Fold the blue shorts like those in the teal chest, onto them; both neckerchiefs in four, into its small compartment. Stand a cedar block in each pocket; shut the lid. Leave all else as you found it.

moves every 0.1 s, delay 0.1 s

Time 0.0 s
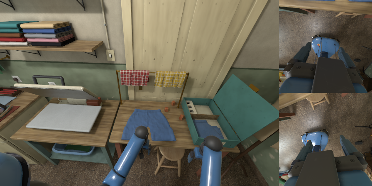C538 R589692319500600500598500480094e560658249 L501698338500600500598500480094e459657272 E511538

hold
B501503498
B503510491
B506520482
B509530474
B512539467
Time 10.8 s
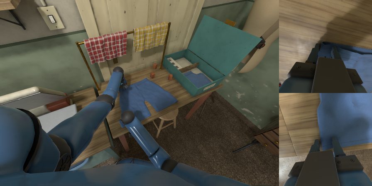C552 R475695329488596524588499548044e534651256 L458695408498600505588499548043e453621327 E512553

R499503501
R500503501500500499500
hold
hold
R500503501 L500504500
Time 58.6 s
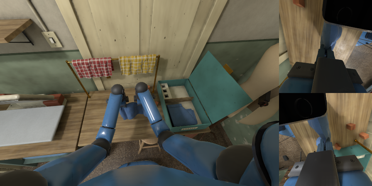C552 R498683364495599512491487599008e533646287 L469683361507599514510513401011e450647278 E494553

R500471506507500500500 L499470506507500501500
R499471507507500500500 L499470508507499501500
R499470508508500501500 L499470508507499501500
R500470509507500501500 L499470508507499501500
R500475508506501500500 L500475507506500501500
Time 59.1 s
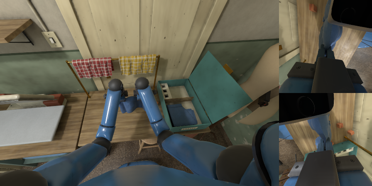C552 R498666368494596526492473596008e532645289 L469666365505596527511526404011e451646280 E494553

R500482505504501500500 L500482505505500501500
R500491502502500500500 L499491502
R500497501
L500500500
hold
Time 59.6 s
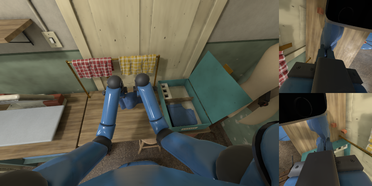C552 R498660370494595531492469595008e531644290 L468660367504595532511532406011e451645281 E494553

hold
hold
hold
hold
hold
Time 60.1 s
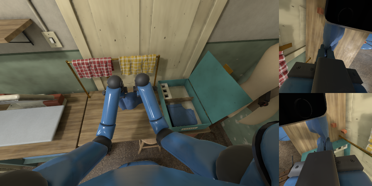C552 R498660370494595531492469595008e531644290 L469660367504595532511531406011e451645281 E494553

hold
hold
hold
hold
hold
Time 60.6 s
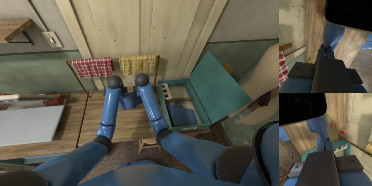C552 R498660370494595531492469595008e531644290 L469660367504595532511531406011e451645281 E494553

hold
hold
hold
hold
hold
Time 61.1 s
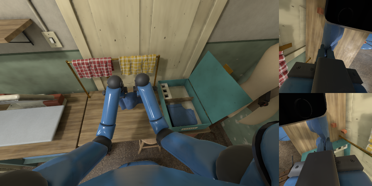C552 R498660370494595531492469595008e531644290 L469660367504595532511531406011e452645281 E494553

hold
hold
hold
hold
hold
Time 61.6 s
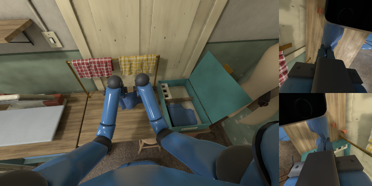C552 R498660370494595531492469595008e531644290 L469660367504595532511531406011e451645281 E494553

hold
hold
hold
hold
hold
